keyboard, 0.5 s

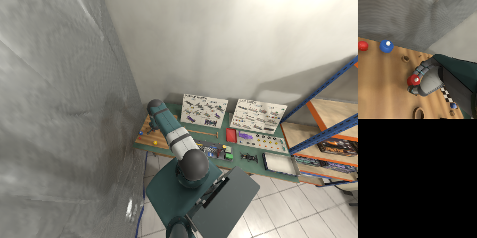R -253 1019 622, 1 100 1, -53 0 85, 30, tips 15 23 125, 24 68 126, 6 68 125. Base. Camera 1053, 0 81 59, 100 0 0

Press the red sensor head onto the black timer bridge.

> r1 x18 thumb 2 19 -6 index -1 -7 -3 middle 0 -7 -4
